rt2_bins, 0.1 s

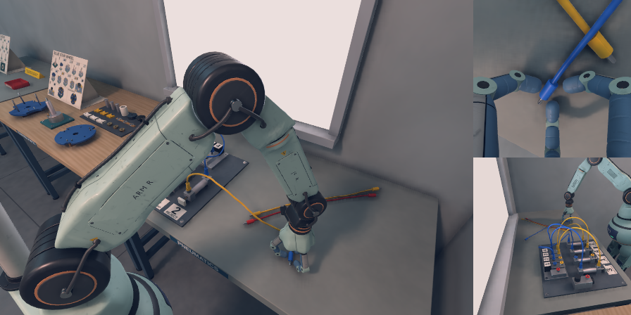R 382 -266 4, 0 0 -100, 36 -93 0, 30, tips 0 -23 133, 20 12 133, -19 12 132. Base. Camera -50 -369 693, 65 46 -60, 57 -82 -1

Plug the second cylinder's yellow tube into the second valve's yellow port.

0 128 128 127 128 128 128 220 128 128 128 128 128 128 128 128 128 128 128 128
